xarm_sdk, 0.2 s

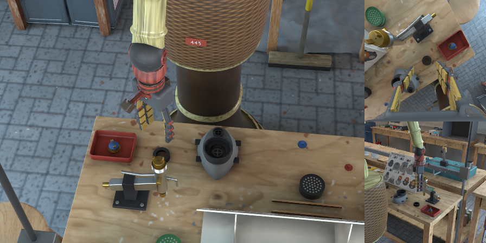R 513 -41 152, 0 1 -100, -49 -87 0, 66. Camera 1411 260 1405, -59 -15 -79, -21 98 -4
arm.set_servo_cartesian([513.3, -41.0, 151.9, -179.9, 0.4, -29.6])
arm.set_gripper_position(424)

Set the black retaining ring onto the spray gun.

arm.set_servo_cartesian([504.3, -43.0, 102.0, -179.9, 0.4, -30.0])
